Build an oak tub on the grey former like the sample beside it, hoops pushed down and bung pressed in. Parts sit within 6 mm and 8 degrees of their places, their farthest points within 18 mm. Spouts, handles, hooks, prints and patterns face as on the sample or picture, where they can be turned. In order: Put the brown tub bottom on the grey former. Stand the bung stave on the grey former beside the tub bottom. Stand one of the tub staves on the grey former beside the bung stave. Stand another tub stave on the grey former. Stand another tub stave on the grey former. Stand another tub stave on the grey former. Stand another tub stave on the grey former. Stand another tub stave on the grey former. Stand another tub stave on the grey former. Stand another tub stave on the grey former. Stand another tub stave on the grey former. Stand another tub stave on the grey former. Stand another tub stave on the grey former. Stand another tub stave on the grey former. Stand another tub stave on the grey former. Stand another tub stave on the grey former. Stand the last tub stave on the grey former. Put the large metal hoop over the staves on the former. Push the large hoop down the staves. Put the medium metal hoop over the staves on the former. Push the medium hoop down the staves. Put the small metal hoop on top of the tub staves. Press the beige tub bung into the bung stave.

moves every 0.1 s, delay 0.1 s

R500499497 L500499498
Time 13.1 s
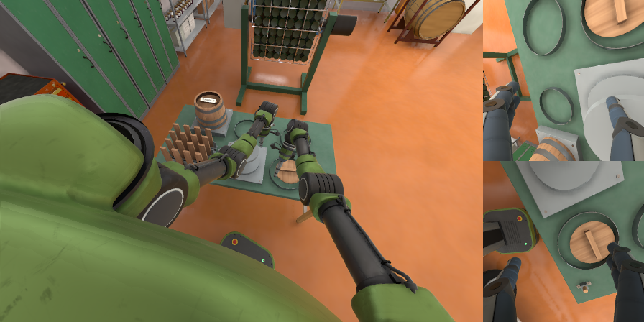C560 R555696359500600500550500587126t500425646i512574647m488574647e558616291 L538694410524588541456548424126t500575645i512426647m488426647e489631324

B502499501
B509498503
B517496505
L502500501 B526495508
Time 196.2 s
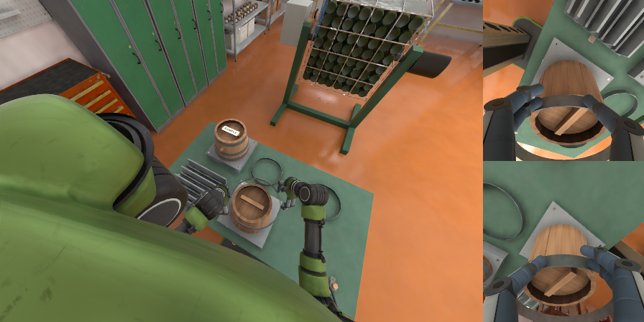C560 R547691312482598497524501403057t500465645i512534646m488544647e554656213 L482692305517599500505499600061t500539646i512462647m488461647e417630221

Ri500502501 Lm500510498
Ri500502500m500493500
R490500498t500498500 Lm500510498
Lm500511499
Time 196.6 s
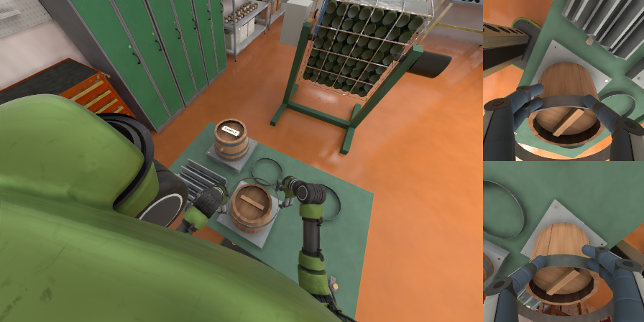C560 R547691312482598497524502403058t500464645i512536647m488543647e554656213 L481692305517599500505499600061t500540645i512462647m488461646e420630219

hold
R491504498500499503500t500498500i500501500m500494500 L508500503t500501500i500498500m500509499
R490510500501499503500t500497500i500502500m500495500 L507506505502501497500
R489522500501499504500t500496501m500496500 L507518505t500502500
R489536500t500495501i500502501 L507531504502500497500m500508499
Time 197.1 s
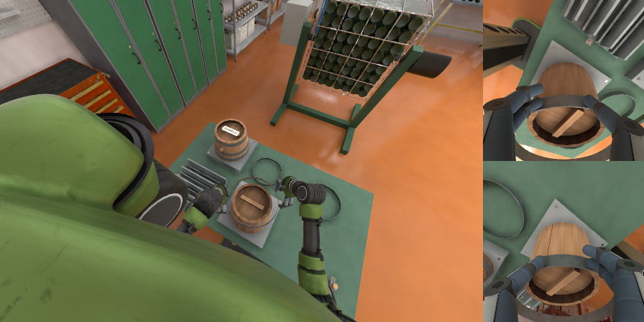C560 R546692313482598498524502403059t500464645i512537646m488543647e554656213 L481692306517599500505499600061t500540645i512461647m488461646e420630218

R490550499 L508546503
R490564498t500495500i500501500m500494500 L508560503
R491571497500499502500 L509567503
R491572497t500496500m500492500 L509568503
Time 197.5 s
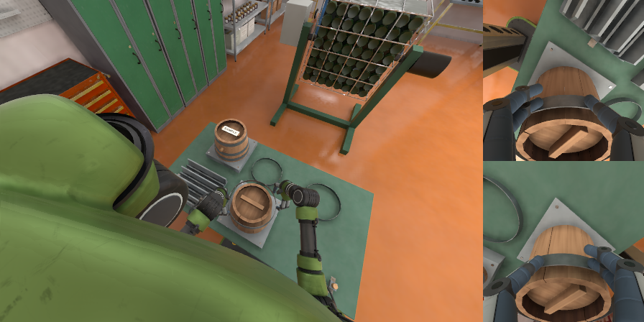C560 R546706313481598498524503403063t500461645i512539647m488544647e554656211 L481707306516599501505498600062t500540645i512461647m488462646e422632220

R491564497t500496500m500492499 L509560503m500507499
R491551497m500491499 L509548503
R491538497m500491499 L509534503m500506500
R492526497m500490499 L509523503
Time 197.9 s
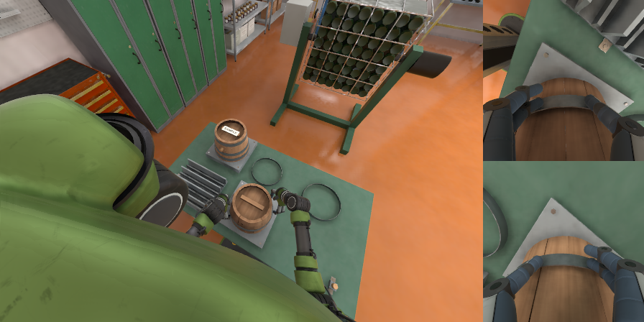C560 R546727313481598499525503403064t500460645i512539647m488543647e554656213 L481728306516599501505498600062t500541645i512461647m488462646e425637224

R497516497t500497501 L505514502
R507508497498500502500m500489500 L498506500500502497500m500505500
R509495496 L496494499500502497500
R506481497i500499500m500495500 L499480499500501498500m500504500
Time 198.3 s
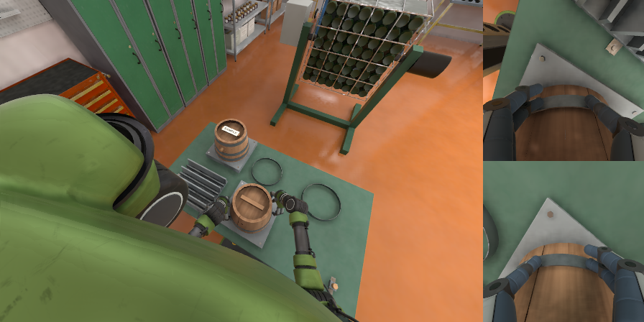C560 R547734313480598498524503403065t500457646i512539647m488537646e554656214 L480735306518598501505498600062t500541645i512461647m488464647e431638223

R497475498t500507499i500496500m500499500 L506475499m500499500
R487481498t500503499i500501500m500505500 L514481500t500499500m500495500
R485492498i500501500m500505500 L515492500
R489502499t500499500 L510502500m500496500
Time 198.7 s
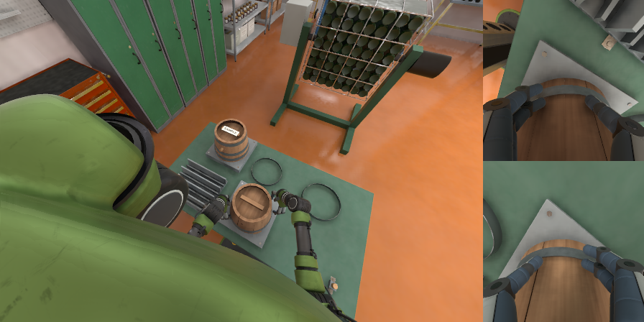C559 R546728312479598497525502403059t500460645i512537647m488535646e554656213 L481728306519598501506498600062t500541645i512461647m488465647e427637223

R496508500 L504508501
R499512499m500501500 L502512500
R500516498 L502515500m500499500
R500517498 L501516499
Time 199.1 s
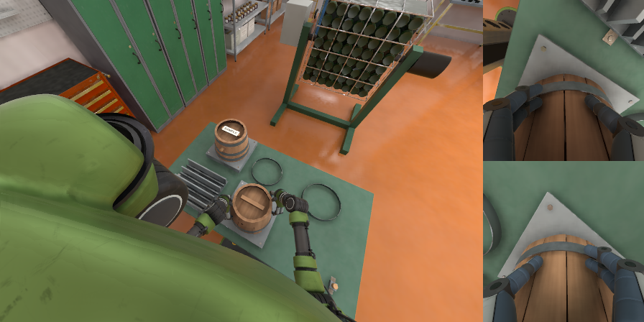C560 R544729312480598497524502403063t500460645i512539647m488541646e554656213 L484730306519598501505498600064t500541645i512461647m488460646e425638227

R500518499 L501517499
R500519499m500498501 L500519499t500498501m500501501
R501520498t500500501m500497502 L500520500t500497501
R500519498 L500519501t500496500m500501502
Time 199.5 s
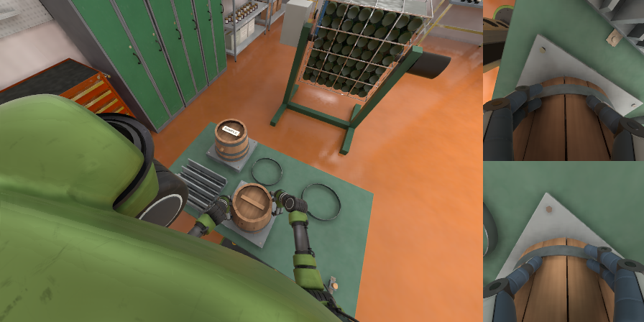C559 R545733313479598497524502403065t500459645i512539647m488542645e555656216 L484734307520598501505498600066t500544645i512461647m488460645e427639228

R504513498m500495502 L497512500t500495500i500504499m500504501
R509504499m500496502 L491504500t500489499i500508499m500508501
R512500499t500501500m500495502 L488500499t500483498i500512498m500513500
Rt500502500 Lt500486498i500507499m500510500
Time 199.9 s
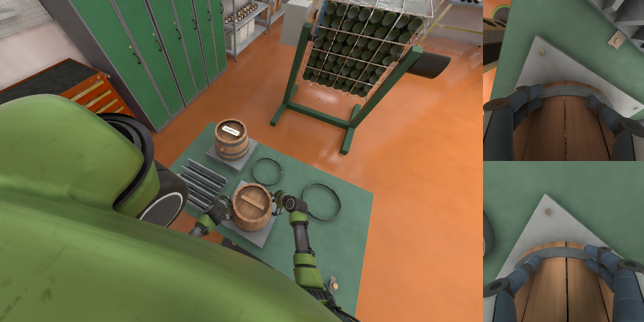C559 R546735313479598497524502403065t500458646i512539647m488540646e555656216 L483735307520598501505498600062t500541645i512464646m488461646e429639226

R506499500m500499500 Lt500495500i500501500m500503500
Rm500501499 L498498499t500511502i500490501m500491501
Rm500502499
hold
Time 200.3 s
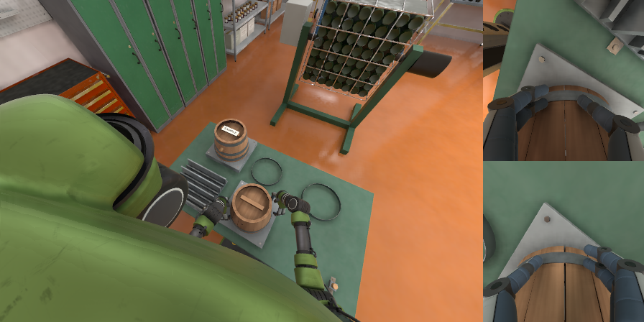C560 R548734312479598497525502403062t500459646i512539647m488538647e554656215 L480735306520598501506498600052t500535645i512466646m488465646e431638222

hold
R500497500 L500496500m500499500
R499494500 L502494500
R492494499 L508494500
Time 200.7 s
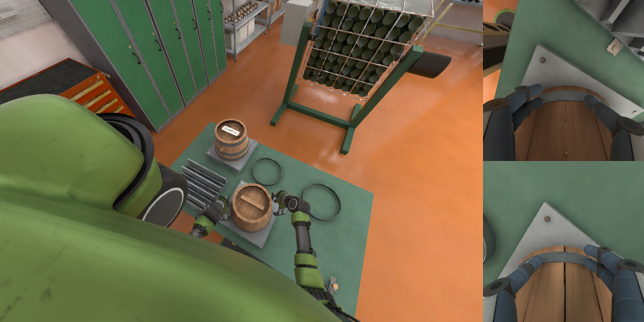C560 R548734312479598497525502403062t500460646i512539647m488539647e554656215 L480735306520598501506498600062t500540646i512461646m488461647e432638222

R486496498 L514497501
R487502498 L513502501
R492507499 L507507501
R498512499 L503512500
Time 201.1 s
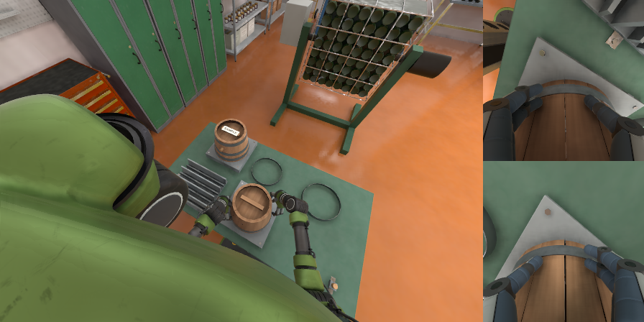C560 R545733312480598497525502403062t500460646i512539647m488539647e554656214 L483733306519598501506498600063t500540646i512461646m488461647e427638226

R499516498t500499500 L503515500
R499516498 L502514500
R500513498t500498500 L501513500
R505507498m500497501 L496507500m500502501
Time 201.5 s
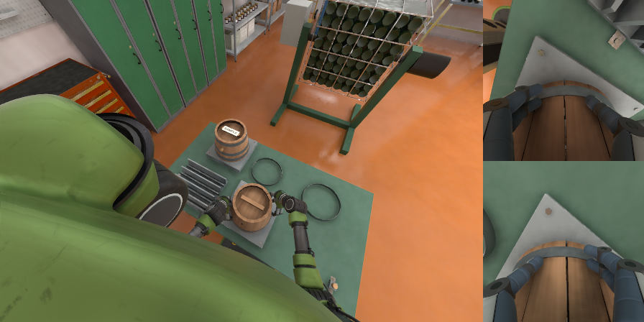C559 R545735313479598498524503403063t500461645i512539647m488542646e555656216 L483735307520598502505497600065t500542645i512461646m488460645e427639228

R511501499m500496501 L490500500t500497501m500502502
R511499500499499499500m500497502 L490498500
Lt500497500m500501501
R503497500t500501500m500500501 Lt500499500
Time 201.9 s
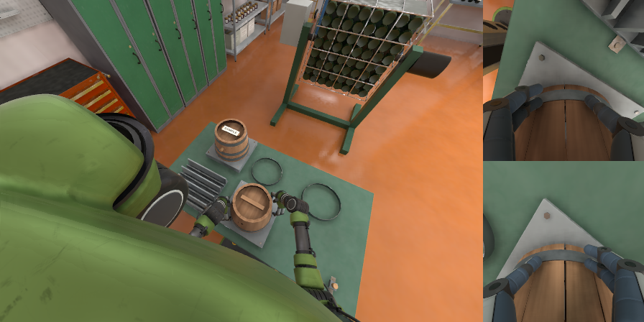C560 R547735312479598497525502403063t500458645i512539647m488539647e554656215 L481735306520598501505498600063t500541646i512461646m488461647e431638223

Rm500501499 L498498498t500501500m500499500
Rm500501499 Lt500501500
hold
hold
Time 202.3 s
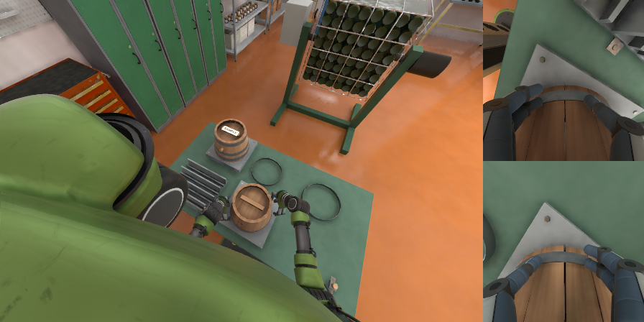C559 R548734312480598497525502403063t500459645i512539647m488539647e554656215 L480735306520598501506498600062t500540646i512461646m488461647e432638222

hold
hold
R501501499
hold
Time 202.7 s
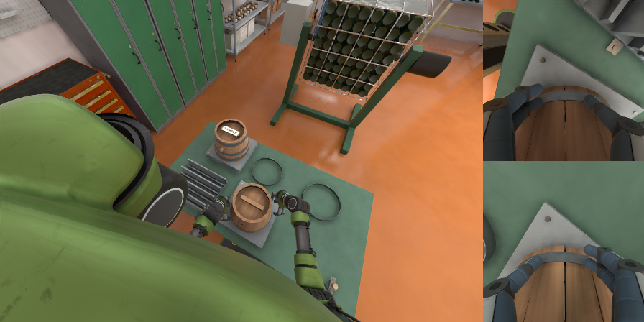C560 R548735312480598497525502403063t500459645i512539647m488539646e554656215 L480735306520598501506498600063t500540646i512461646m488461647e432638222

hold
hold
R506499500500501500500 L501489500t500499500i500500501m500501500
R513498500500502500500t500505500i500496500m500496500 L501475500500501500500t500495499i500504500m500504499
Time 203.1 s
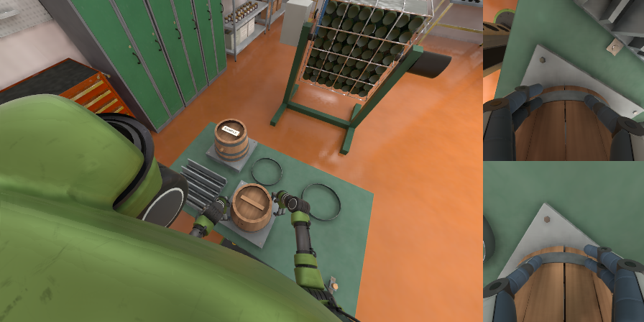C560 R548735312480598497525502403063t500459645i512539647m488539646e554656215 L480735306520598501506498600063t500540646i512461646m488461647e432638222

R524496500500504500500t500502500i500499500m500499500 L500454499500502500500t500499500i500501500m500501500
R533494499500506500500t500506500i500495500m500495500 L500437499500504500500t500494499i500505499m500505499
R544492499499508500500t500499500i500501500m500501500 L500424499500506500500t500501500i500499500m500499500
R551491499499509499500t500499500i500501500m500501500 L503417500500507500500i500499500m500499500
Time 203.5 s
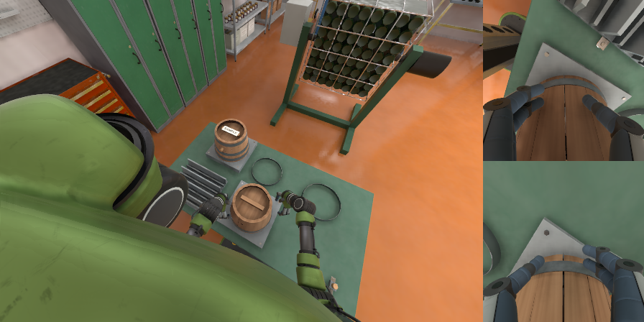C560 R558733312479598498519502402056t500463645i512536647m488536646e554656215 L480716306520598500509498600055t500536645i512464646m488464646e431633216

R557491499499509499500 L511417504500508500500
R559491499500509499500 L522421510499508500500
R559491499500509499500 L538436521499508500500
R559490500499509499500 L553451529499507500500
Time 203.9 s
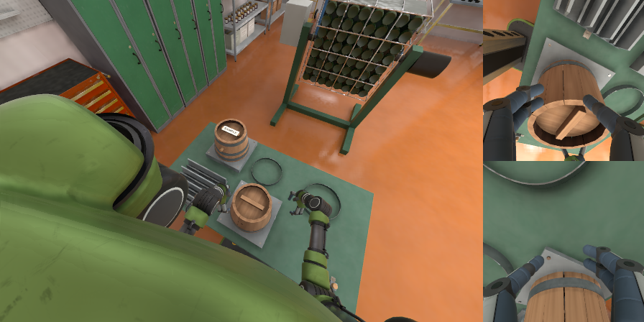C559 R574731312479598499510501400059t500462645i512537647m488538646e555656218 L484693308519598499517498599059t500538645i512463646m488462647e428632215

R559490499499509499500 L565467523500508500500
R559490499499509500500 L573478512500509500500
R560490498500509500500 L579489508500509500500
R560490497500508500500 L582496512500509499500
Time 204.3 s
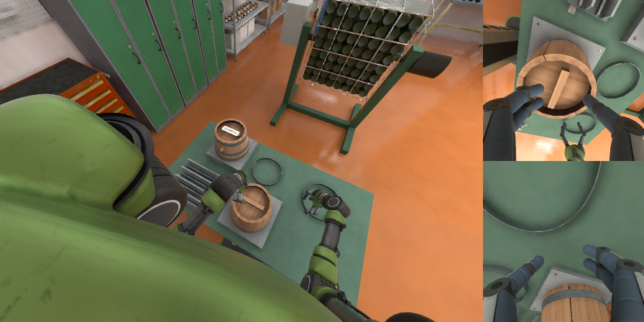C560 R594727312480598500499500400059t500462645i512537647m488538646e559655222 L505682314519598497526498596059t500538645i512463646m488462647e427645239

R559490497500508499500 L584504518500509499500
R559490497500508499500 L583510521500509499500
R559489497500508499500 L582518522500509500500
R559489497500507500500 L580524521500508500500
